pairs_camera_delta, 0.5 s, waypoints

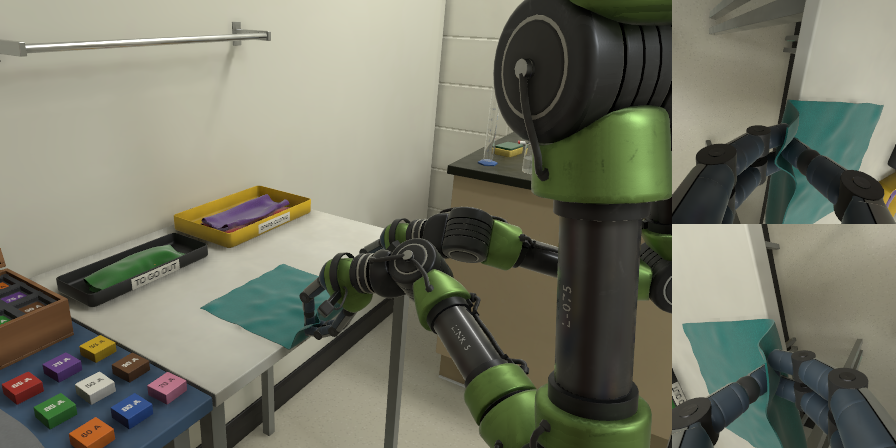R 67 112 1080, -47 65 60, 62 72 -31, 0, tips 0 -12 143, 12 -3 144, -12 -3 144. L -36 166 937, -47 65 59, -72 -67 16, 0, tips 0 5 146, 12 -2 147, -12 -3 147. Base. Camera 549, 2 -93 -37

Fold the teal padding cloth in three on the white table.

R: position x=-34 y=-21 z=+18 rotation rx=-10.1 ry=+4.9 rz=-13.9 thumb thumb_x=+0 thumb_y=+24 thumb_z=-14 index index_x=+0 index_y=-19 index_z=-12 middle middle_x=+0 middle_y=-19 middle_z=-12 | L: position x=-35 y=-22 z=+20 rotation rx=-10.3 ry=+5.2 rz=-13.7 thumb thumb_x=+0 thumb_y=-31 thumb_z=-21 index index_x=+0 index_y=+25 index_z=-15 middle middle_x=+0 middle_y=+26 middle_z=-15
